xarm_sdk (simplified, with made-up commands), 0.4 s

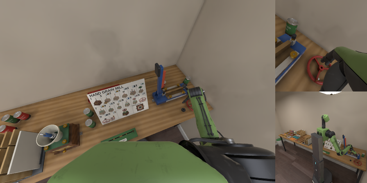R 459 -423 129, 0 7 -100, 38 -92 -6, 96, tips 15 -11 123, 23 105 124, 6 106 126, -10 41 66. Base. Head 0 58. Camera 119 -1 802, 53 0 -85, 0 -100 0
arm.set_servo_cartesian([459.2, -422.7, 128.5, -176.4, -1.6, 22.4])
arm.set_gripper_position(850)
arm.move_thumb(14.7, -11.5, 122.9)
arm.move_index(23.5, 105.3, 124.5)
arm.move_middle(6.1, 106.2, 125.7)
arm.move_ring(-9.8, 40.5, 66.0)
base.move(0.0, 0.0, 0.0)
head.move(0.0, 57.9)

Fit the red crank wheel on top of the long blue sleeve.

arm.set_servo_cartesian([467.0, -492.5, 147.0, -179.5, -2.6, 10.2])
arm.move_thumb(14.8, -11.4, 122.9)
arm.move_index(23.0, 105.2, 124.6)
arm.move_middle(6.1, 106.8, 125.5)
arm.move_ring(-9.8, 40.4, 65.3)
